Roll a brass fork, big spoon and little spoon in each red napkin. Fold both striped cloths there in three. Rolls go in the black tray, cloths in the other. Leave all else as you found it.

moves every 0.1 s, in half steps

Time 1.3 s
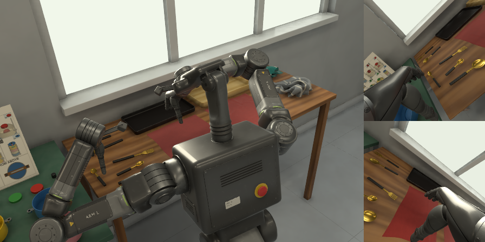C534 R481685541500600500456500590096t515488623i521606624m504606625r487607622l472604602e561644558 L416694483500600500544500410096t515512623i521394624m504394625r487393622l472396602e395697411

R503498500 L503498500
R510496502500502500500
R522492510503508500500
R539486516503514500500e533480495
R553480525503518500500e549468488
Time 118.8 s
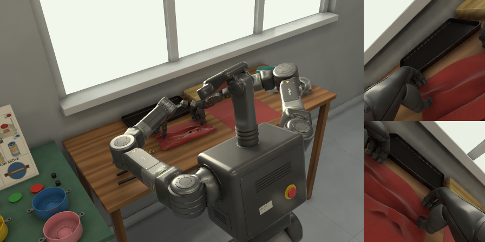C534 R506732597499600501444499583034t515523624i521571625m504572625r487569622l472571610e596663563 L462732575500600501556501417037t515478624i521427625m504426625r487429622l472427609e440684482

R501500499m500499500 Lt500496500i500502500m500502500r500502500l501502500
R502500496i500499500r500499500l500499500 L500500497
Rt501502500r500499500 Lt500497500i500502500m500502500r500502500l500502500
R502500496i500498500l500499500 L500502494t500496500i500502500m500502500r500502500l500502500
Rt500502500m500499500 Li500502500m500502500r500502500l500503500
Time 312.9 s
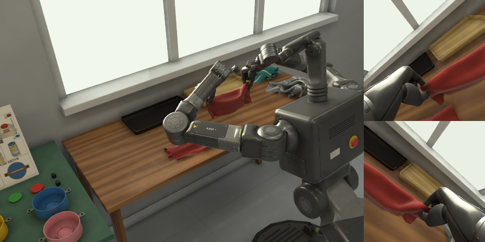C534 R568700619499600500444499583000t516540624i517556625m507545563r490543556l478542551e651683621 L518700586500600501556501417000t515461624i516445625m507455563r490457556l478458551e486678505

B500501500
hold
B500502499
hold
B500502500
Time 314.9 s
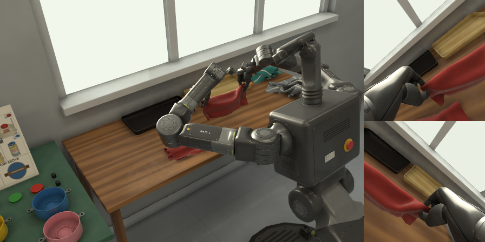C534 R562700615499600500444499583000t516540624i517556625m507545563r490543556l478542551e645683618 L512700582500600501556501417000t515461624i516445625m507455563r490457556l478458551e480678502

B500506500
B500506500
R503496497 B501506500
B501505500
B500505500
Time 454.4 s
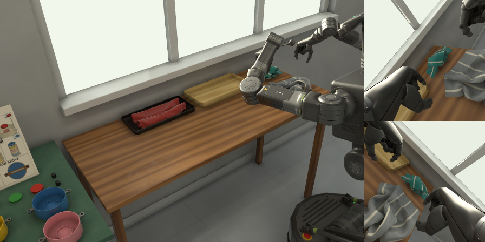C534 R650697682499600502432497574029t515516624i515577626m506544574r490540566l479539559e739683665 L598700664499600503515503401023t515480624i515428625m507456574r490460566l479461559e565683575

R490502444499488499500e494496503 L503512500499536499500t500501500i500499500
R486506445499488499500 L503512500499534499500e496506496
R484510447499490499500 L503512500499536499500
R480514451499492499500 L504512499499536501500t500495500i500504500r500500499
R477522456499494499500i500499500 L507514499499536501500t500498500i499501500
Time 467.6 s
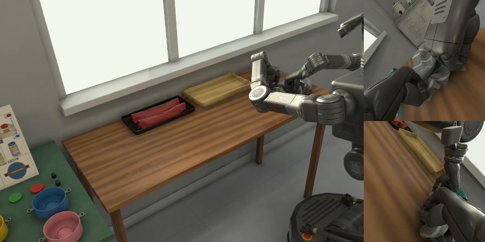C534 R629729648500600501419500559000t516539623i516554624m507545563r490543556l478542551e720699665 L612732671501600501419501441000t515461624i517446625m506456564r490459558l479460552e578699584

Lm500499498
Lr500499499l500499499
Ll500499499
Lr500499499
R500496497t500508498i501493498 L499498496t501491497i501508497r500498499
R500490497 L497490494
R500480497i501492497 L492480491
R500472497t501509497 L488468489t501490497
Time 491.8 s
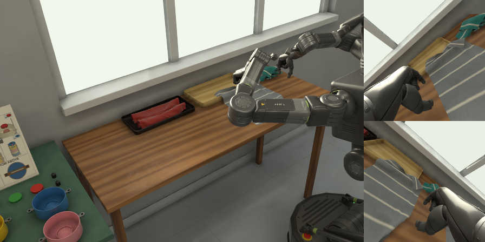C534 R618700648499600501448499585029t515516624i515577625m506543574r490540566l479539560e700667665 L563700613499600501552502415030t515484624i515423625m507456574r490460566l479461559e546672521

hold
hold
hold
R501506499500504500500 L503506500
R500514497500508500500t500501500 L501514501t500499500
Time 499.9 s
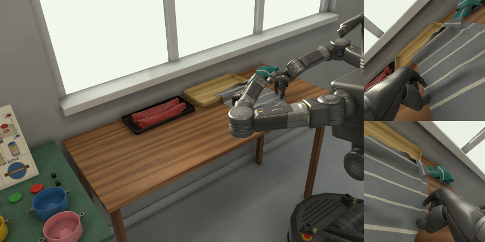C534 R614729647500600500477500597023t515520625i515572626m506544574r491540566l479539559e689677661 L562730614500600501552501415011t515471624i515435625m506456570r490461563l479461557e546684519

R492480521501488501500t500495500i500506500 L492480518t500509501i499492501l500500502
R489488529500480500500t500497500i500503500 L489488526t500504500i500497500m500500502r500499501l500500502
R487494533500478500500t500494500i500505500 L487492531t500508500i500492500r500499501
R486498535500478500500t500497500i500502500 L487496531t500502500i500498500m500501501r500499501
R486498532501478501500t500495500i500505500 L486498529t500506500i500494500m500501501r500499501
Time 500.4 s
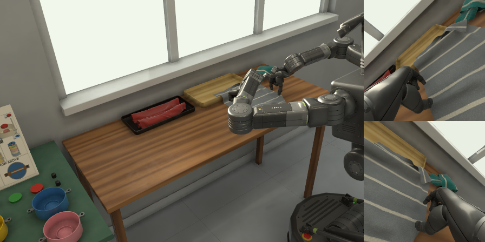C534 R610727654500600500460500592032t515514625i515579626m506544574r491540566l479539559e693676663 L558727621500600501552501415025t515481624i515425626m506456574r490460565l479461559e546683524

R486498532501478501500 L486498529t500503500i500497500
R486500532500478503500t500495500i500505500e518498505 L487498531t500508500i500492500
R490506528499482501500 L489502526499498501500t500503500i500498500
R493514519500488500500t500497500i500503500 L492512518t500507500i500494500
R498518510 L497518508
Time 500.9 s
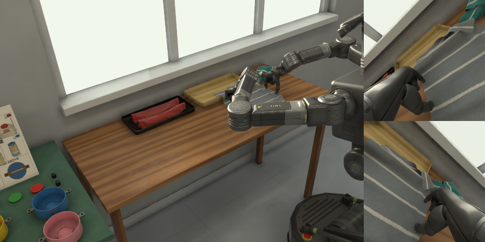C534 R607729661500600500447500585040t515509625i515585626m506544574r491540566l479539559e696676664 L555729627500600500553500415037t515489624i515418626m506457574r490460566l479461559e546684530

R500516503 L500516503i500496500
R501510499 L503508500
hold
L503498500
hold
L501498499
R503498500
R503500500 L501500499
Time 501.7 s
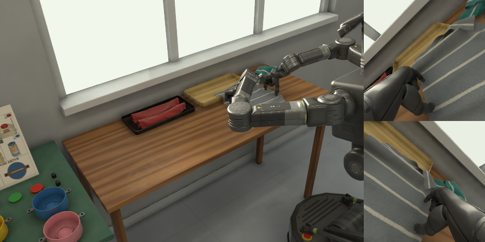C534 R607731661500600500447500585041t515508625i515585626m506544574r491540566l479539559e696678664 L555731628500600500553500415041t515491624i515415626m506457574r490460566l479461559e546685530

hold
R503502500 L503502500
L503502500
R503502500 L503502500
R501502499 L501500499
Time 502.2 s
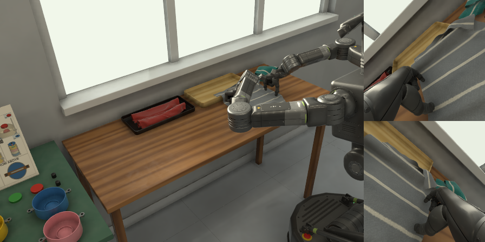C534 R607732661500600500447500585041t515508625i515586626m506544574r491540566l479539559e696678664 L555732628500600500553500415041t515491624i515415626m506457574r490460566l479461559e546686530

Rt500506500i500495500m500500499r499500499l500500499 L501502499
R501502499t500511499i500490499m501500497r500500497l501500497
R503504500t501513499i501488499 Li500499499
Rt501511499i501491499m500500497r500500497 L503502500
Ri500495500m500500497r500500497l501500498 Lt500501500
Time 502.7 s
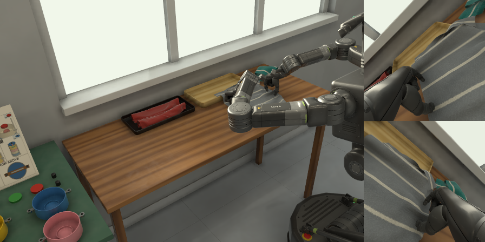C534 R607732661500600500447500585026t515518624i516574625m506544571r491540563l479539557e696678664 L555732628500600500553500415041t515492624i515415625m506457574r490460566l479461559e546686530

Rm500500497l500500498
Rm500500497r500501498l500500498 L501502499
R503502500l500501499
R507502493m499500500r499501500l500501500 L506502492i500500501
R512502486m500500502r499500501l500500501 L512502484
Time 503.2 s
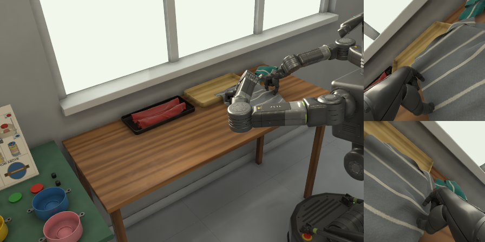C534 R607732660500600500447500585020t516522623i516572625m506544568r490541560l479540555e696678664 L555732627500600500553500415042t515491624i515413625m506457574r490460566l479461559e546686530

R517500480m500500503r500500502l500500502 L515502478t501501501
R518500475r500500502 L518502475i500502500
R517502477m500500502r500500502l500500502 L518502475t501498500
R517502477t500498501i499500500r500500502 L518502475t501493499i501506500m500500498r500500499l500500499
R518500478m500500502 L517502477t501488499i501511500m500500497r500500497l500500497
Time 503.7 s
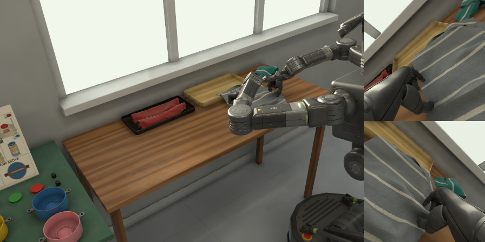C534 R610732656500600501447499585019t516524623i515573625m506544571r490541563l478540557e697679664 L559732622500600500553500415037t515487624i515415626m506457574r490460566l479461559e546686526

R518502478 L517502480m500500497l501500497
R518502478t499498500i500499500l501499501 L518502478m500500497r500500497
R517502477r500500501 L518502478t500497500i500505499m500500497r500500497l501499498
R518502478 L518502475m500500497l500500498
R517500477t500498501 L517502477r499499498l500499498
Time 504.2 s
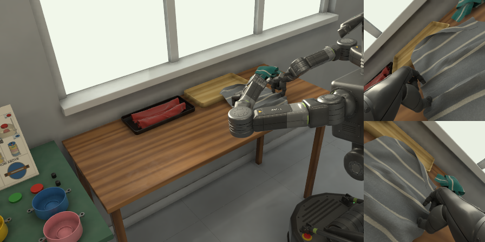C534 R614732650500600501447499585020t515523623i515573625m506544572r490541565l479539558e698679665 L562732617499600501553501415020t516476624i516426625m507456568r491460561l479460555e546686522

R518502478 L517502477499500499500r499499500
R517502477m500500501 L518502478m500500501l500500501
R518502478 L517502477i500500501m500500502r500500502l500501502
R517502477t500498500 L517502477m500500503r500500502l500501502
R517502477 L518502475r500500502l500501502
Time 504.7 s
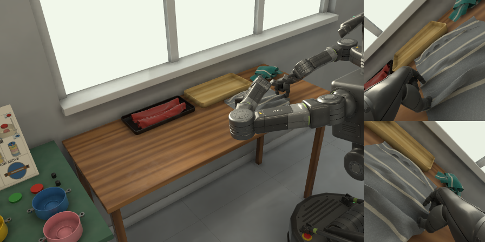C534 R618732645500600500447499585018t515525624i515573625m506543573r490541565l479539558e699680665 L566732612500600501553501415021t515477624i515424626m507457570r490459562l478460556e546686518

R517502477 L520502477i500502500m500500502
R518502478 L517502477r500500501
R518500478 L517502477m500500501r500500501l501500501
R517502477 L517502477m500500501
R517502477 L520502477
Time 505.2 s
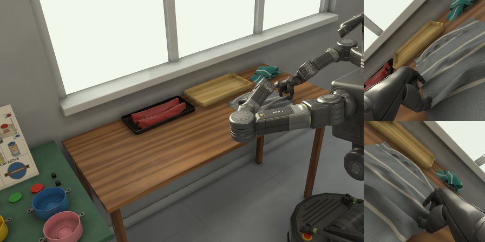C534 R621732640500600501447499585018t515524624i515573625m506543573r490541565l479539558e699680665 L569732606500600501553501415021t515477624i515424626m506457572r490459564l479461558e546686515

R517502477 L518502475r500500501
R517502477 L518502475
R517502477 L517502477
R517502477 L517502477
R518502478 L517502477
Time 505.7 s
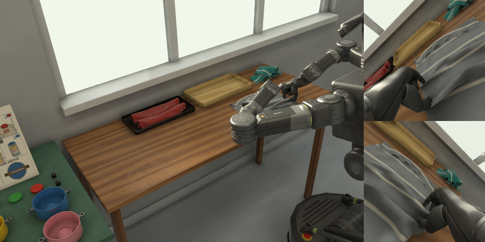C534 R624732635500600501447499585018t515524624i515573625m506543573r490541565l479539558e698681665 L573732602500600501553501415021t515477624i515424626m506457572r490459565l479461558e547686511

R517502480 L518502478
R512502484 L513502485
hold
L504502496
hold
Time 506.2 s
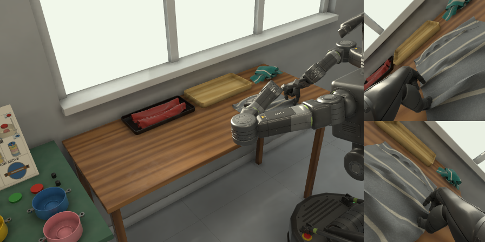C534 R626732632500600501447499585018t515524624i515573625m506543573r490541565l479539558e698682664 L575732599500600501553501415021t515477624i515424626m506457572r490459565l479461558e547686509

hold
hold
hold
hold
hold
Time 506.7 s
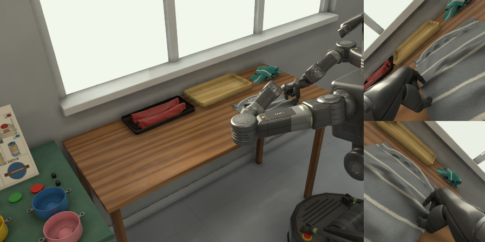C534 R626732632500600501447499585018t515524624i515573625m506543573r490541565l479539558e698682664 L575732599500600501553501415022t515477624i515424626m506457572r490459565l479461558e547686509

hold
hold
hold
hold
hold
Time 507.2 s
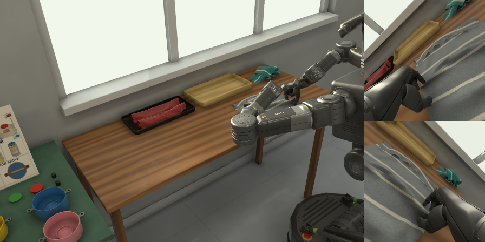C534 R626732632500600501447499585018t515524624i515573625m506543573r490541565l479539558e698682664 L575732599500600501553501415022t515477624i515424626m506457572r490459565l479461558e547686509

hold
hold
hold
hold
hold
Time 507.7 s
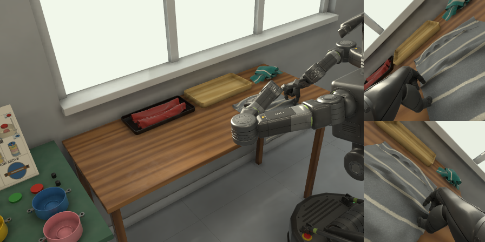C534 R626732632500600501447499585018t515524624i515573625m506543573r490541565l479539558e698682664 L575732599500600501553501415022t515477624i515424626m506457572r490459565l479461558e547686509

hold
hold
hold
R506502495 L506502495
R512500486 L508502490
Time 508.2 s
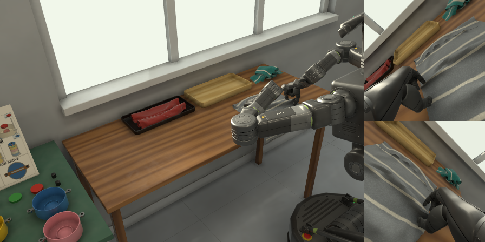C534 R627732632500600501447499585019t515524624i515573625m506543573r490541565l479539558e698682664 L575732598500600501553501415022t515477624i515424626m506457572r490459565l479461558e547685509

R517500480 L509502486
R518502478 L511502485
R518502478 L512502484
R517500477 L513502485
R517502477 L512502486
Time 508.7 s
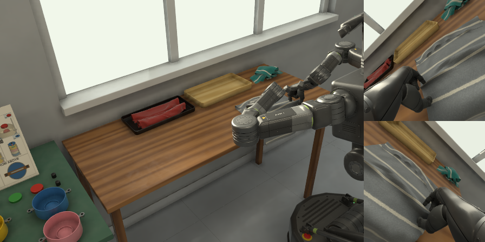C534 R630732626500600501447499585019t515524624i515573625m506543573r490541565l479539558e696682664 L577732595500600501553501415022t515477624i515424626m506457572r490459565l479461558e547685507

R517502477 L512502486
R518502478 L512502484
R518502478 L512502484
R512500484 L509502489
R508500490 L507502493
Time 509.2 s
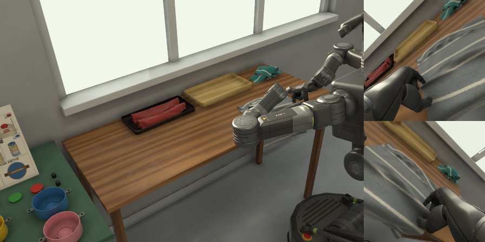C534 R633732622500600501447499585019t515524624i515573625m506543573r490541565l479539558e694684663 L579732593500600501553501415022t515477624i515424626m506457572r490459565l479461558e548685505

hold
hold
hold
hold
hold
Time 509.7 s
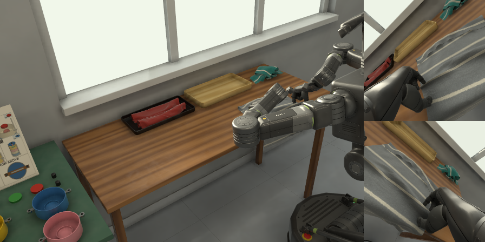C534 R633732622500600500447499585019t515524624i515573625m506543573r490541565l479539558e694684663 L579732592500600501553501415022t515477624i515424626m506457572r490459565l479461558e548685505

hold
R498502504 L501502501
R494500514 L497502508
R488500522 L494502514
R486500526 L491502517
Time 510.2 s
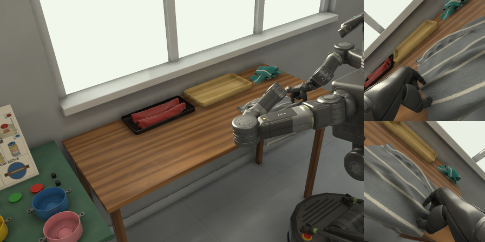C534 R632732624500600500447500585021t515522624i515572625m506543573r490541565l479539558e695683663 L578732594500600500553500415020t515477624i516428625m506457572r490459565l479461558e547685506

R484500528 L491502517
R484500528 L491502517
R483500526 L491500517
R485500525 L491500517
R486500526 L491502517
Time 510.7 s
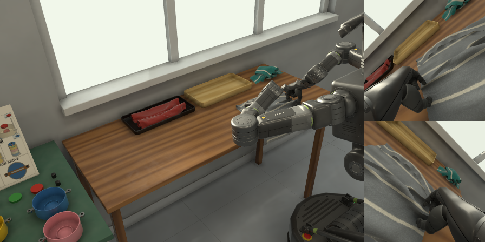C534 R627732630500600500447500585021t515521624i515571625m506543573r490541565l479539558e697683664 L575732598500600500553500415020t515478624i516428625m506457572r490459565l479461558e547686509

R484500528 L491500517
R484500528 L491500517
R484500528 L491500517
R486500526 L491500517
R486500526 L491500517
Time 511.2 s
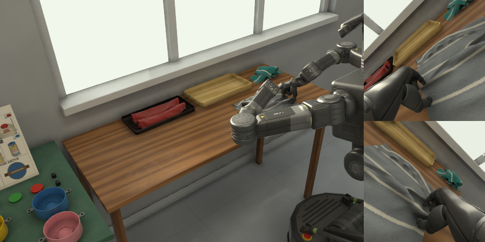C534 R623732636500600500447500585021t515521624i515571625m506543573r490541565l479539558e699683665 L572732602500600500553500415020t515478624i516428625m506457572r490459565l479461558e547686511

R486500526 L491500517
R484500528 L492502515
R486500526 L492502515
R485500525 L492500515
R489500521 L494500514
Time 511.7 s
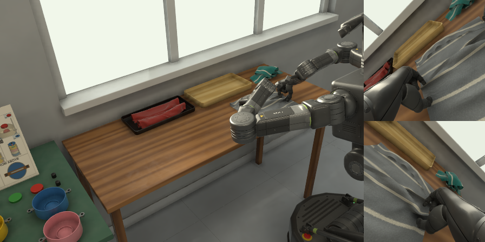C534 R619732642500600500447500585021t515521624i515572625m506543573r490541565l479539558e699683665 L569732606500600500553500415020t515478624i516428625m506457572r490459565l479461558e546687514

hold
R498500504
hold
R501500501
hold
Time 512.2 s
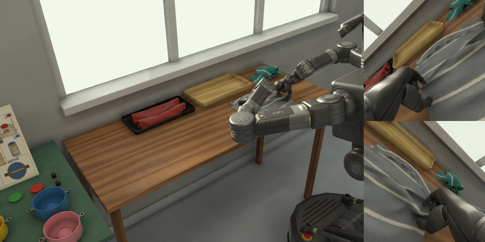C534 R619732643500600500447500585021t515521624i515572625m506543573r490541565l479539558e699683665 L569732607500600500553500415020t515478624i516428625m506457572r490459565l479461558e546687515

hold
hold
hold
R501496501 L501498499
R501490501 L501492499m500500501
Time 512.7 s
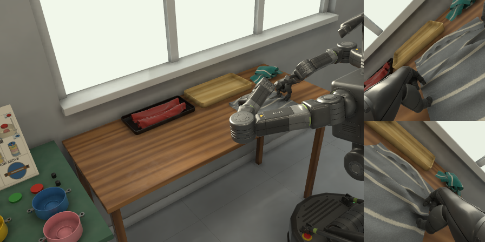C534 R619732643500600500447500585021t515522624i515572625m506543573r490541565l479539558e699683665 L569732607500600500553500415020t515477624i516428625m506457572r490459565l479461558e546687515

R501482501t500497501i500503501 L501486499t500503500i500496500l500500501
R501476499t500498500i500502500m500500501r500500501l500500501 L503478500i500498500m500500501r500501501
R504472496t500491500i500508500 L504474499t500510501i500493500m500500501l500500501
R507472493t500487500i500513500m500500501 L506472497t500513500i500489500r500500501
R513478488500498500500r500500501 L508476490
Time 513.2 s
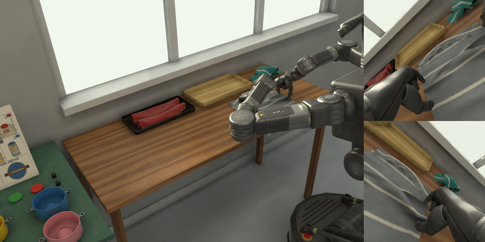C534 R619727643500600500447500585033t515514624i515580626m506543574r490541565l479539559e699681665 L569727607500600500553500415033t515486625i515419626m506457574r490460566l479461559e546686515

R518486484 L511484485
R521494478500496500500 L514490479500498500500t500503500
R521498478 L515494478500496500500
R522500477499496501500e506496500 L515498475
R522500477 L515500478
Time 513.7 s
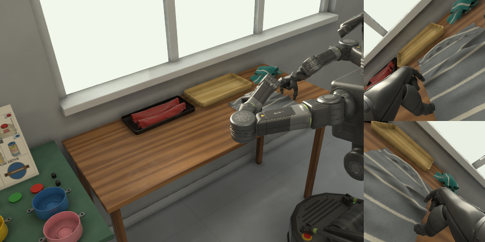C534 R623725638500600500445500584043t515507624i515587626m506543574r490540566l479539559e700680665 L572725602500600500555500416043t515493624i515414625m506457574r490460566l479461559e546685512

R521500478 L515502478499498501500
R518504478500498500500 L514506479
R513512485 L509514486499498499500
R509518492 L506516495
R503518497 L504514499
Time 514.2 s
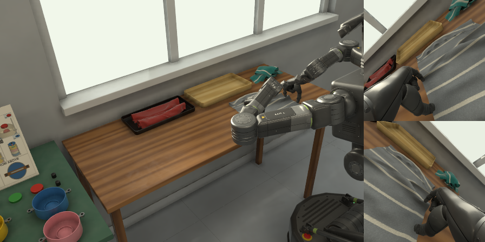C534 R627728634499600500444500583043t515507624i515587626m506543574r490540566l479539559e701681665 L574728598501600499556499417043t515493624i515414625m506457574r490460566l479461559e547685510

R503512500 L503510500
R503506500 L501504499
L501500499
hold
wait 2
R503500497499500499500 L504500499
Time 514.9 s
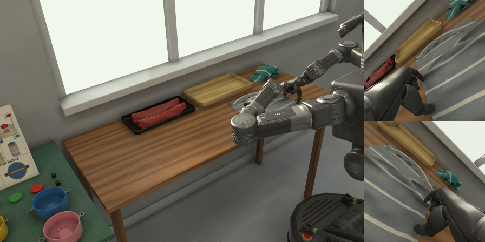C534 R627730634499600500444500583043t515507624i515587626m506543574r490540566l479539559e701682665 L574730598501600499556499417043t515493624i515414625m506457574r490460566l479461559e547686509

R506502495 L506502497501498501500
R507504493 L507504496
R509504492 L507504496
R507504493 L509504495
R507502493499500499500 L507502496
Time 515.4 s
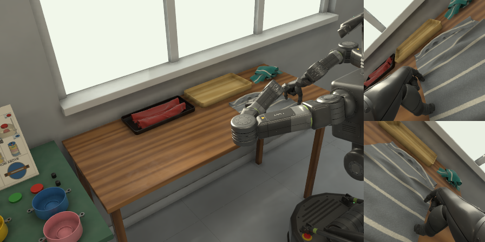C534 R628731632500600499444501583043t515507624i515587626m506543574r490540566l479539559e701683665 L576731597500600500556500417043t515493624i515414625m506457574r490460566l479461559e547687509

L506500497
hold
hold
hold
R501500499 L501498499
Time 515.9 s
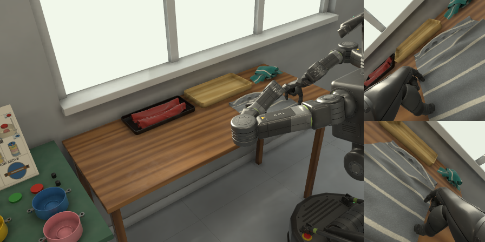C534 R628731632501600499444501583043t515507624i515587626m506543574r490540566l479539559e701683665 L576731597500600500556500417043t515493624i515414625m506457574r490460566l479461559e547687509

R501502499 L501500499
L501502499
R503502500 L503504500
R503504500
R503504500 L503504500
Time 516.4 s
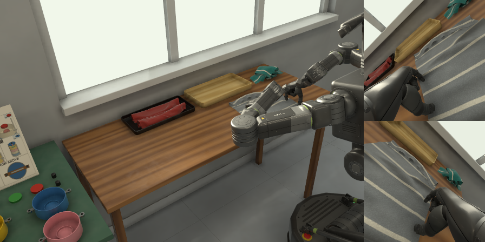C534 R628732632501600499444501583043t515507624i515587626m506543574r490540566l479539559e701684665 L576732597500600500556500417043t515493624i515414625m506457574r490460566l479461559e547687509

R503504500
Lt500499500i499499500
Ri500499500
hold
Li500499500
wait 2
Ri500500499
Lt501498501
R503502500500500500500
R503502500i500499500
Rt501501500
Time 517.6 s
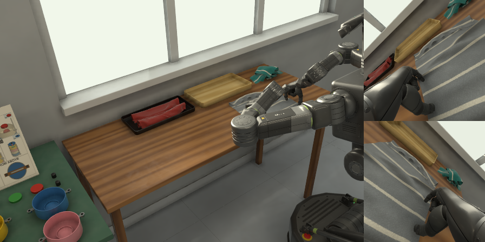C534 R628732632500600499444501583043t515507624i515587625m506543574r490540566l479539559e701684665 L576732597500600500556500417043t515493625i515414625m506457574r490460566l479461559e547687509

Ri500499501
Li501504500
Lt501493500i501509500m500500498r500500498l500500499
Lt501488500i501514500m500500497r500500497l501500497
Lt501489499m500500497
Lm500500497r500500497l501499497
R504504499500500500500 Lt500494499i500505499m500500497r500500497l500500498
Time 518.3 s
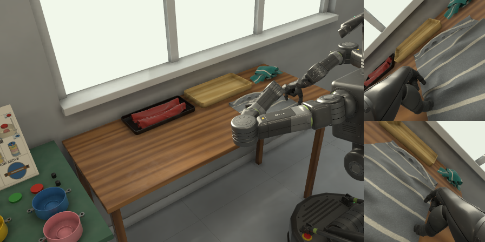C534 R628732632500600500444500583043t515507624i515586625m506543574r490540566l479539559e701684665 L576732597500600500556500417029t515485624i516425625m506457571r490460563l479461557e547687509

Ri500501500 Lm500500497l500500498
Li500503500m500500497r500499498l500499498
Rt500501500 Lm500500499l500499500
Lm500500501r500499501
Lt500498500i500502500m500500502
Li500501500m500500502l500501501
Lt500499500m500500502r500500501l500501502
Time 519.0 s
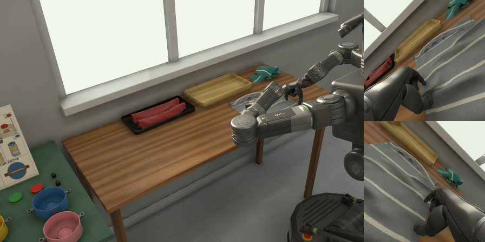C534 R628732632500600500444500583043t515507624i515587625m506543574r490540566l479539559e701684665 L576732597500600501556500417024t515481624i515429625m507457569r490459561l478460556e547687509

Lm500500502r500501502
hold
Lm500500502l501500501
R501498499500500500500 Li500500501r500500501
Rt501500500
Ll500500501
R503494500t500499500 Li500501500m500500501r500500501
R504488499i500501500 L503504497497500500500t500499501
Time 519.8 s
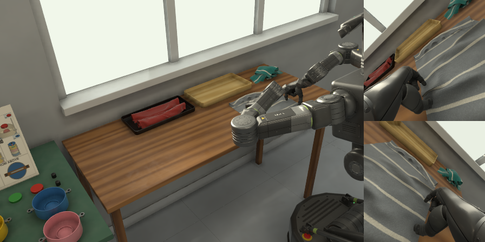C534 R628732632500600500444500583043t516507624i515587625m506543574r490540566l479539559e701684665 L576732597500600501556501417023t515481624i515429626m507457572r490460564l479461558e547687509

R504488496
R506490489 Lt500499500
R508494485501500499500 Lt500498500i500502500
R508498485
R508502488
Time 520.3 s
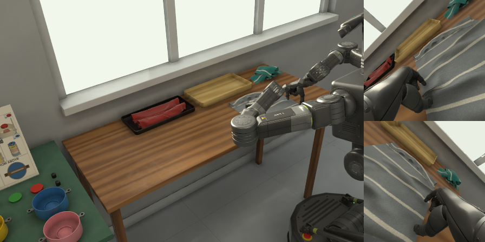C534 R630730630500600500444500583044t516507624i515588625m506543574r490540566l479539559e700683665 L576732597500600500556500417022t515480624i515429626m507457573r490460564l479461558e547687510

R505506490
R503506494
R503506497
R503504500
hold
